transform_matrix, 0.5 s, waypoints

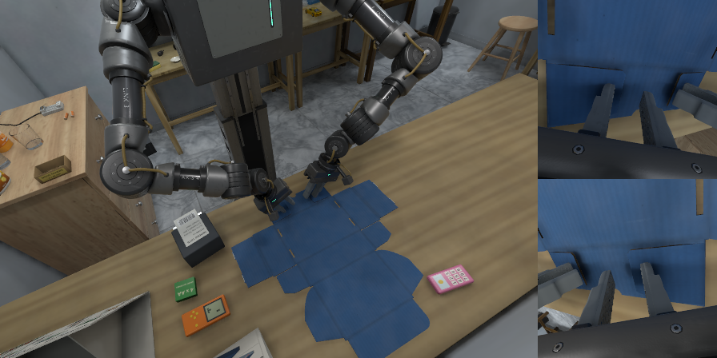R 390 -47 32, 1 47 -88, 0 -88 -47, 30. L 389 48 32, 1 -47 -88, 0 -88 47, 30. Base. Camera 849 -246 762, -62 20 -76, 43 89 -11
right matrix: 1.000 0.002 0.005 0.390 0.000 -0.884 0.467 -0.047 0.006 -0.467 -0.884 0.032; gripper: 0.030
left matrix: 1.000 0.004 0.007 0.389 0.006 -0.885 -0.466 0.048 0.004 0.466 -0.885 0.032; gripper: 0.030
base: 0.000 0.000 0.000

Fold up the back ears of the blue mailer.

right matrix: 1.000 0.008 0.004 0.516 0.008 -0.984 0.180 -0.103 0.005 -0.180 -0.984 0.056; gripper: 0.079
left matrix: 1.000 0.011 -0.006 0.513 0.010 -0.984 -0.180 0.108 -0.008 0.180 -0.984 0.056; gripper: 0.079
